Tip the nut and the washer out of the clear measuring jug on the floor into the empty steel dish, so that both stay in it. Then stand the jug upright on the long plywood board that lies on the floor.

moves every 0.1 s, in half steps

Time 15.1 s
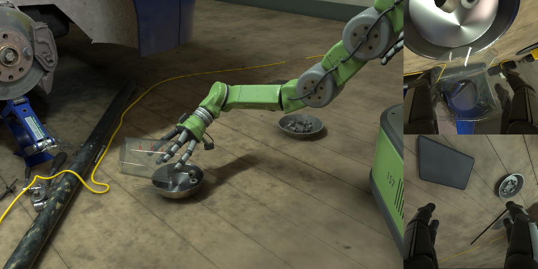C528 R649604554485595528402482506126t518426647i518574647m482574647r482426647e688590482 L464647495432546443546467418114t519567648i518437649m482435649r482557652e567594488

L506498500498502507500
L506498500498502507500
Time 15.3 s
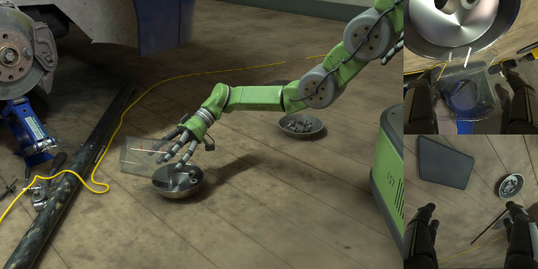C528 R649604554485595528402482506126t518426647i518574647m482574647r482426647e688590482 L465647495431544443546467418114t519567648i518437649m482435649r482557652e567594488

L506498500500504506500
L506498500500504506500
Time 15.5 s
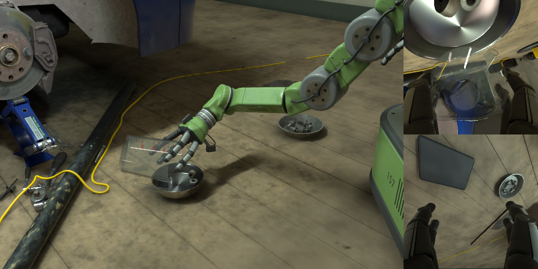C528 R649604554485595528402482506126t518426647i518574647m482574647r482426647e688590482 L465647495430544444546468417114t519567648i518437649m482435649r482557652e569595487

L504498499499502508500
L504498499499502508500
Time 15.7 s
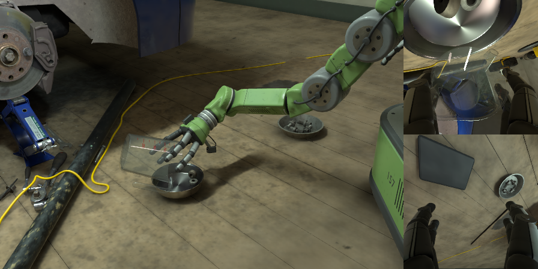C528 R649604554485595528402482506126t518426647i518574647m482574647r482426647e688590482 L466647495428542445546469417114t519567648i518437649m482435649r482557652e570596487

L506500500500502506500
L505498503500504506500
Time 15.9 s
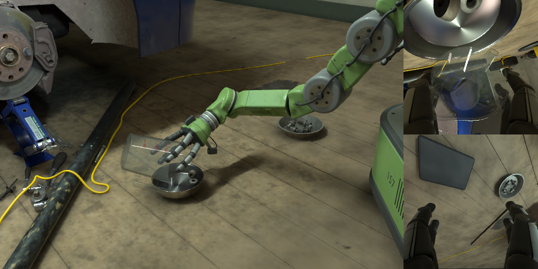C528 R649604554485595528402482506126t518426647i518574647m482574647r482426647e688590482 L466647495427540445546470417114t519567648i518437649m482435649r482557652e571597486

L504496502498504507500t499480504i501537503m501528503
L506498500498502507500
